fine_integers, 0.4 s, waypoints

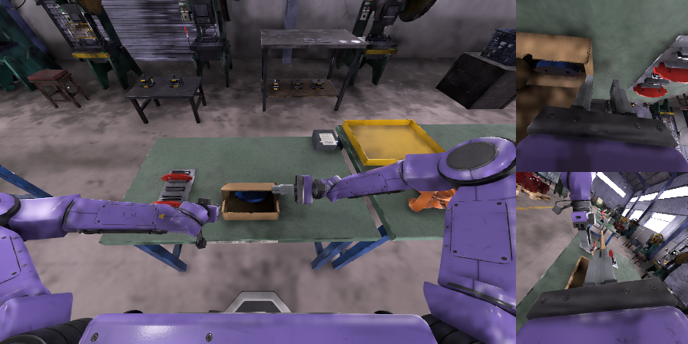R 464 -59 211, -1 100 0, 73 1 69, 2. L 439 178 122, 59 0 -81, 8 99 6, 33. Base. Head 0 50. Camera 126 1 708, 64 0 -77, 0 -100 0
46428,-5911,21150,-7346,-17388,-17359,177,43947,17802,12237,1245,25139,447,3277,0,0,0,17,8728

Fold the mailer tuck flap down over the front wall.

45524,-5909,19865,-5298,-19013,-19000,26,45311,19053,15300,6172,26642,637,4378,12,-1,-1,40,8725
